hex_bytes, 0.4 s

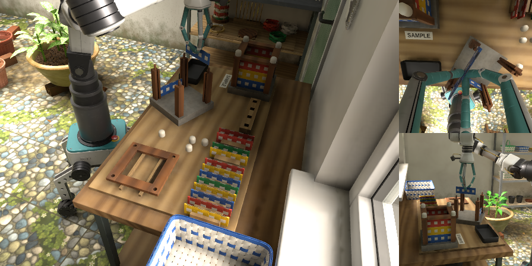R 13 472 952, 3 100 2, -73 4 -68, 0, tips 0 -9 199, 4 3 199, -4 3 199. Base. Camera 1481, 3 67 75, 100 -5 0

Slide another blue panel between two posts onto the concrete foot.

7F1806852800800800F2B800800800800800800800800800800800800
